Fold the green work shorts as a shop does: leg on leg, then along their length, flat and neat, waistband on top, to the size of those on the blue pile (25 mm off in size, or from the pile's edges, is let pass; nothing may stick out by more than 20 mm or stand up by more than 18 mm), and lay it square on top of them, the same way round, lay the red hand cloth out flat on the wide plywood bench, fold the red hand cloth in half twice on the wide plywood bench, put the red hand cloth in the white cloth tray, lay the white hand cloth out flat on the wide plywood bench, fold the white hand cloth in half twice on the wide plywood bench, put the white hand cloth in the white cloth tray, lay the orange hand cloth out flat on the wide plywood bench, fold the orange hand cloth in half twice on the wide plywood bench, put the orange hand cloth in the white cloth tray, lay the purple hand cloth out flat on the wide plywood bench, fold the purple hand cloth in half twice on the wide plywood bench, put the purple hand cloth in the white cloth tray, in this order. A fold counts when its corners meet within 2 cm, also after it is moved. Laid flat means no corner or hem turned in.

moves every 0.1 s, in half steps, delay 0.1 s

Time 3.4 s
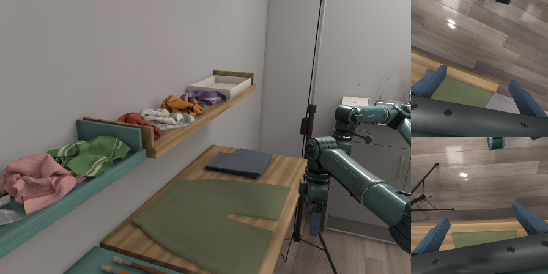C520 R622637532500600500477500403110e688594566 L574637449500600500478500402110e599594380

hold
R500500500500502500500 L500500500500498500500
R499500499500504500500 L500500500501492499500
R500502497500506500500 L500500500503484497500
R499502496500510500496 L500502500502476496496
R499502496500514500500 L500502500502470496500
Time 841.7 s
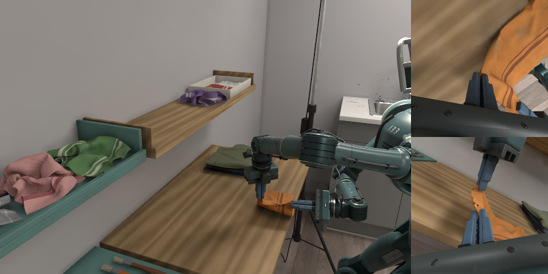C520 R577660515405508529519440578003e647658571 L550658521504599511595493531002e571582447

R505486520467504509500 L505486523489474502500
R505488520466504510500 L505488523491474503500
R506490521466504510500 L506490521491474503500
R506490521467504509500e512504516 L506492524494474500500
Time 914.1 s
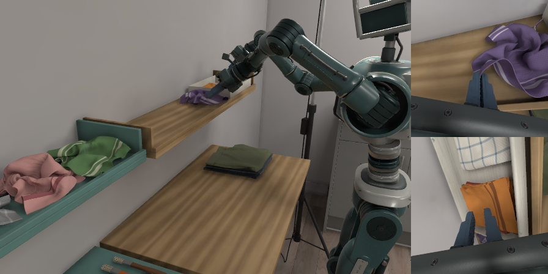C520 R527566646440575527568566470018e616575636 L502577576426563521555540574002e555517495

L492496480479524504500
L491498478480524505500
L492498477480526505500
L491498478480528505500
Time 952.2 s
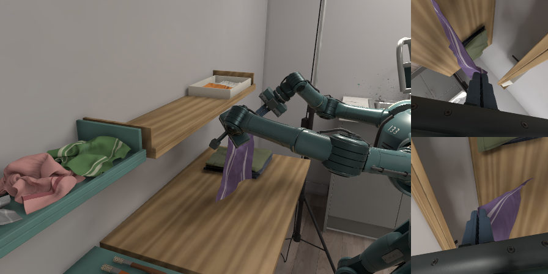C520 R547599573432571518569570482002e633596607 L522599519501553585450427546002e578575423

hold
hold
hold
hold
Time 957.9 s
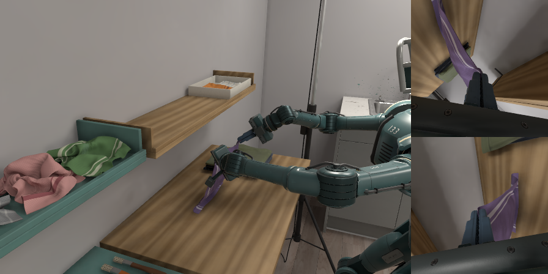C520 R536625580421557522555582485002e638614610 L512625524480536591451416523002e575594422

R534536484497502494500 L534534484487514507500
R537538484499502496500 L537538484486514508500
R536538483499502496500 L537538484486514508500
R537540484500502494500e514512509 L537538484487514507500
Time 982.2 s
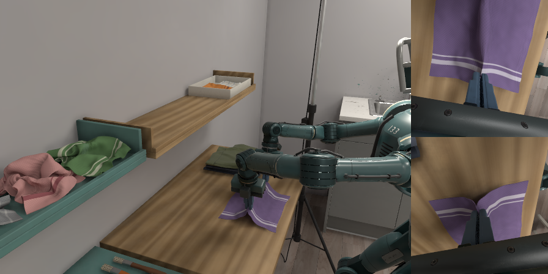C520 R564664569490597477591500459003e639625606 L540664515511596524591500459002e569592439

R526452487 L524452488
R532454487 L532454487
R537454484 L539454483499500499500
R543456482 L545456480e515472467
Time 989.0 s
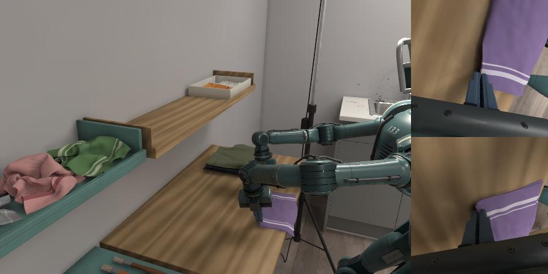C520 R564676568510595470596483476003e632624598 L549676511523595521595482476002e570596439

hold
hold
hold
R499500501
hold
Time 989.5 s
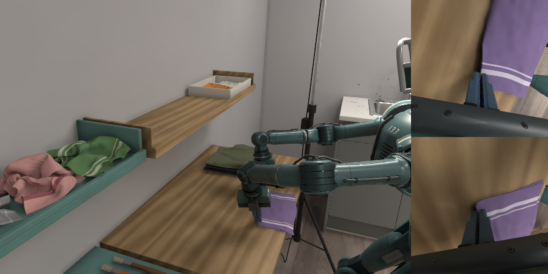C520 R563676568509595470596483476003e632624598 L548676512523595521595482476002e569597439

hold
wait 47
R500500500500500500506
L497500500
hold
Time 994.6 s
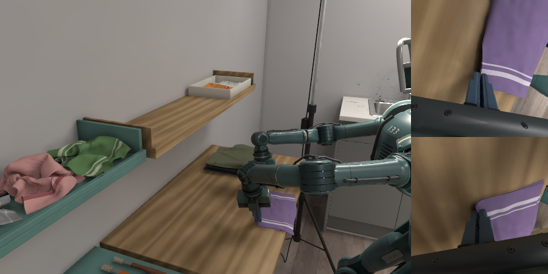C520 R563676568509595470596483476007e632624597 L548676512523595521595482476002e569597439

hold
R500500500500500500506
R500498500 L499500501
R500498500500500500505
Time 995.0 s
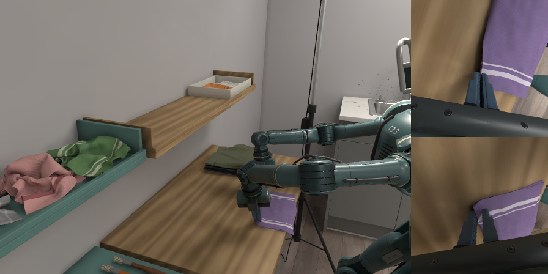C520 R563676568509595470596483476013e632624597 L548676512523595521595482476002e569597439

R499496501 L499500501
R499486501500500500504 L496500501
R500470503 L496500501
R500464503503498500500 L499500501
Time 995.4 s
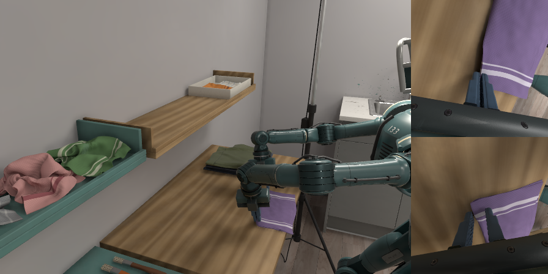C520 R563674568509595470596483476022e632623598 L547676512523595521595482476002e569597440

R500466503506494503500 L499500501
R501472501508488506503
R503476500514480509500
R504478499518474510500e497478508
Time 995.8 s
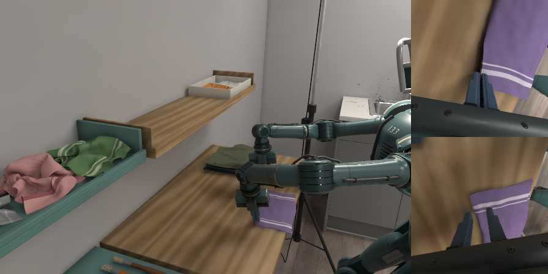C520 R563667569509596474597486480025e631620599 L547676512523595521595482476002e569597440

R507480496520474509500
R509482492518474510500
R510482490518474510500
R512482489518474510503
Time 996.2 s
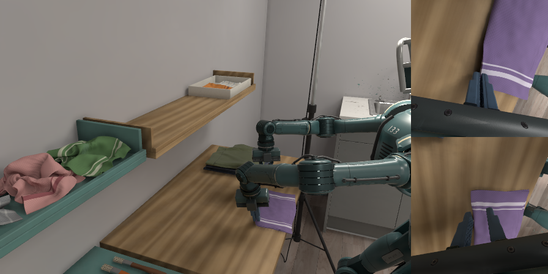C520 R564663568504599490600495498025e631616601 L547676512523595521595482476002e569597440

R512484486518474510500
R513484485518474510500
R515484484518474510500
R515486484518474510500
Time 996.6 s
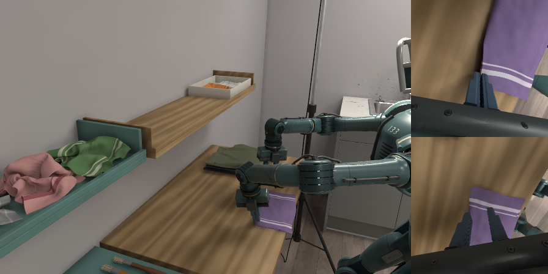C520 R567659565497600504598503518028e632614603 L547676512523595521595482476002e569597440

R515488484518474510500
R515490484517474509500
R513490482517474509500
R513492482518474510503
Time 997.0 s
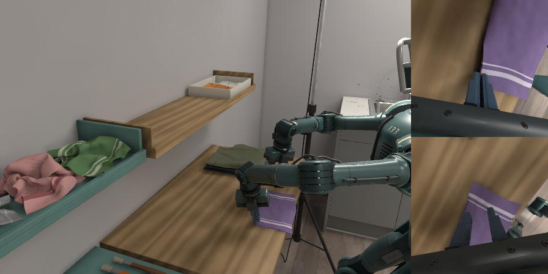C520 R571656561487598516592506538028e632611603 L547676512523595521595482476002e569597440

R512494483518474510500
R510496485517474512500
R510496485514472512500
R510498485512472513500
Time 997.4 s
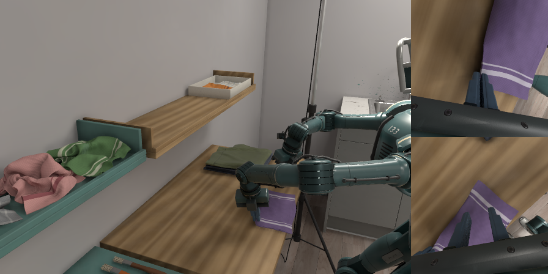C520 R573655558474593525582507557031e632610604 L547676512523595521595482476002e569597440

R509498483509472513500
R509500483509470513503
R509500483509470513500
R510500485509472513500
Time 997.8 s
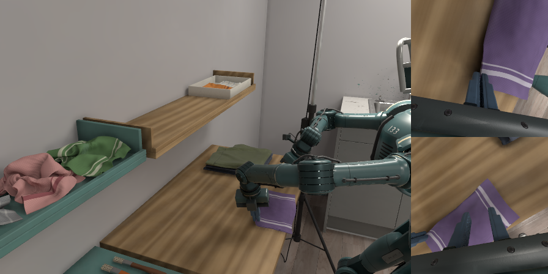C520 R575654554459588526566509575034e633609606 L547676512523595521595482476002e569597440

R510500485509472513500
R509500483508470514500
R510500482508470514500
R510500482509470513500
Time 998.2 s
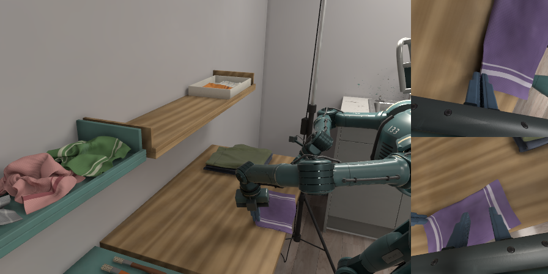C520 R578654550445581521546509588034e635608608 L547676512523595521595482476002e569597440

R510500482509470513500
R509500480509472513503
R509500480509472513500
R511502479508470514500
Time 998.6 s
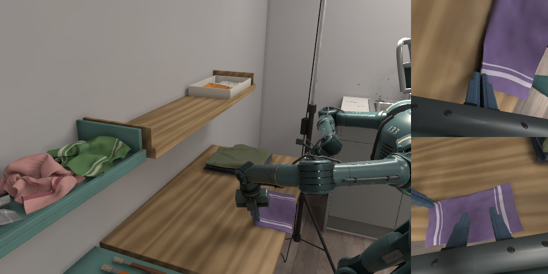C520 R580654546433573513525506597037e637608611 L547676512523595521595482476002e569597440

R511502479508470514500
R509502478514474512500
R508502479521480511500
R509502478525484509500
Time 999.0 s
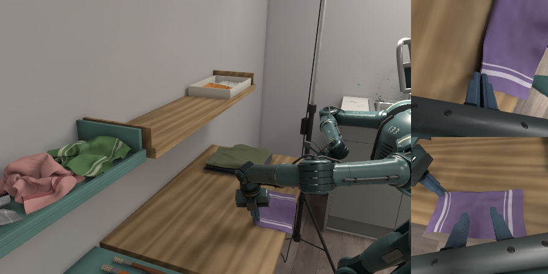C520 R582655541424566503503499600037e639608612 L547676512523595521595482476002e569597440

R511504476528486507500
R511506473530490505503
R509508472531490507500
R508508471531490507500
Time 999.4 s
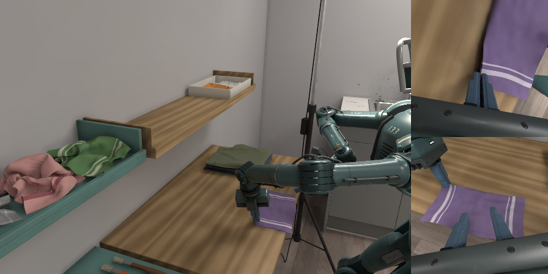C520 R585655536420560507493478597039e632607605 L547676512523595520595482476002e569597440

R510510469531490507500
R511510465531490507500
R508512465531490507500
R507512463531490507500
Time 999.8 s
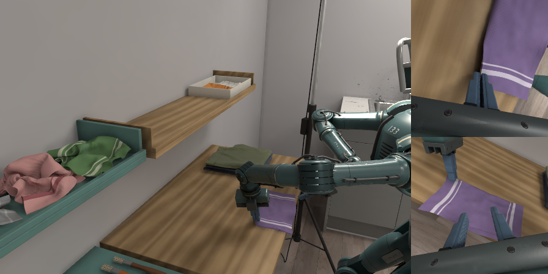C520 R587658529416553515487455588040e624607592 L547676512523595520595482476002e569597440

R505514462532490505500
R505514462532490505503
R504516463531490507500
R501516463531488507500
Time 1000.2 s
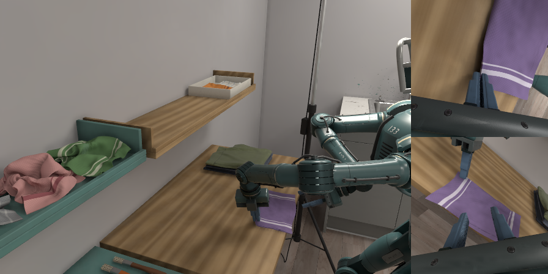C520 R588661521413544520483434573041e618607577 L547676512523595520595482476002e569597440

R500516465531488507500
R498518466531490507500e497520448
R498520466531490507500e503534459
R498516474523492504500e508544482
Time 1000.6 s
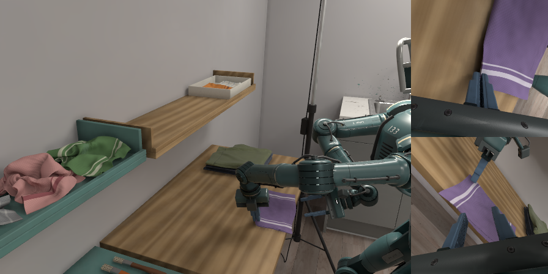C520 R587664513409534522482417553043e617610563 L547676512523595521595482476002e569597440

Re514554515
Re521566537
R499500501e527570538
Re533570532
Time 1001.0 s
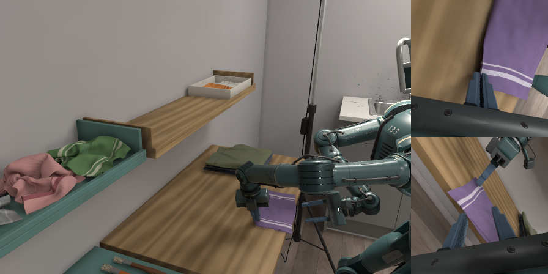C520 R587666510407530522482412544043e620621564 L547676512523595521595482476002e569597440

Re536568527
Re540568523
Re545566518
Re549564514
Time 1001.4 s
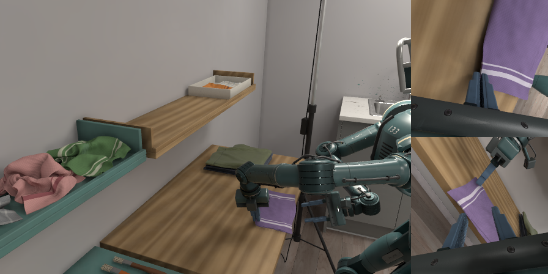C520 R587666510407531522482412544043e627637570 L547676512523595521595482476002e569597440

Re552564509
R500502503501500501500e556564505
Re559560499
R499506493508496503500e541540491
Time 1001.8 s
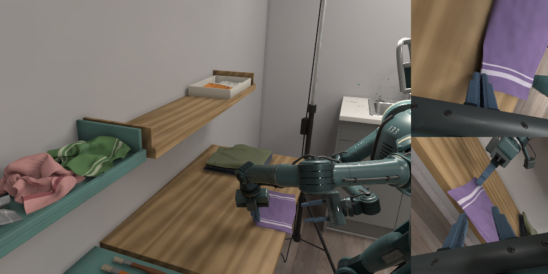C520 R587666510407530522482412544043e639651572 L547676512523595521595482476002e569597440

R494514481521492505500
R490522474528492507500
R488526476529496508500
R488532478527498508500
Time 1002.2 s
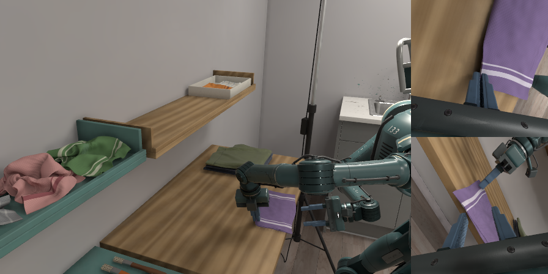C520 R586669506405524522483406531043e643656569 L547676512523595521595482476002e569597440

R488536481524500508500
R489532485520500506500
R490522490513500505500
R495512494507498502500
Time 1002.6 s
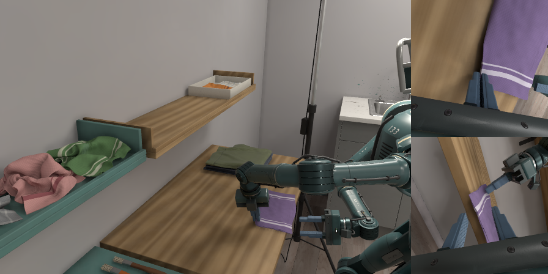C520 R583677502404514525489401512043e642656562 L547676512523595521595482476002e569597440

hold
hold
hold
R494502500501502501500
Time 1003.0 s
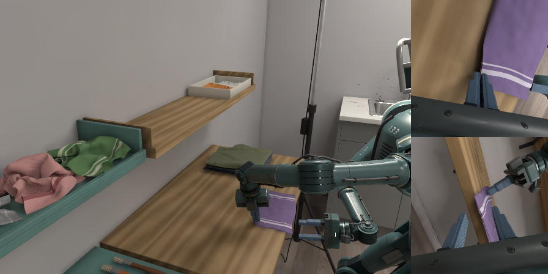C520 R582678502404512525490401509043e642656561 L547676512523595521595482476002e569597440

R487504498503502503497
R482506495506502503500
R476506495507502504496
R476504498507502504500
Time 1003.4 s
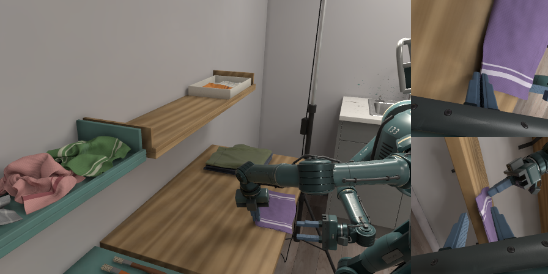C520 R580679501404510526492401507040e641655559 L547676512523595521595482476002e569597440

R479500501506500503497
R481500504
R483502505501502501500
R487500504
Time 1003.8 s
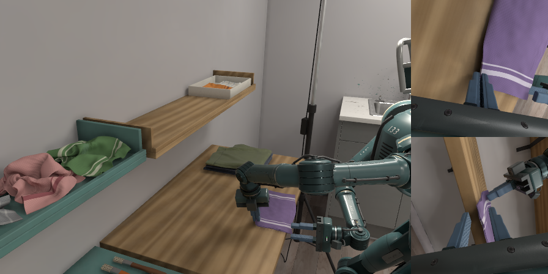C520 R575679501404506527494400503033e640654557 L547676512523595521595482476002e569597440

R491500503
hold
R500500500500500500497
hold
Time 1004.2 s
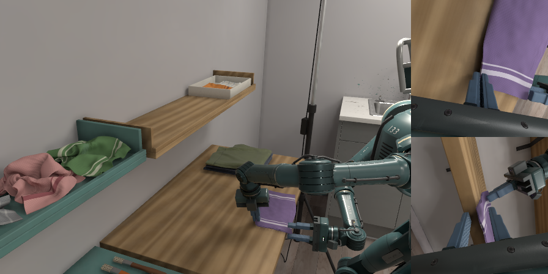C520 R573679502404506528495400503033e640654556 L547676512523595521595482476002e569597440

hold
hold
hold
R500500500500500500485
hold
